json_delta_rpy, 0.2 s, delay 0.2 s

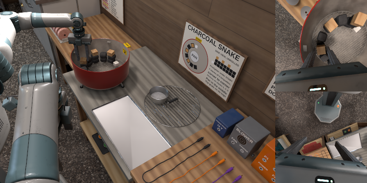R 380 -80 442, 0 0 -100, 0 100 0, 128. L 270 727 166, 0 0 -100, 100 -5 0, 48. Base. Camera 578 -454 1034, 3 72 -70, 100 -1 3

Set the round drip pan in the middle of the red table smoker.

{"left": {"position": {"x": 26.8, "y": -9.1, "z": 28.8}}}
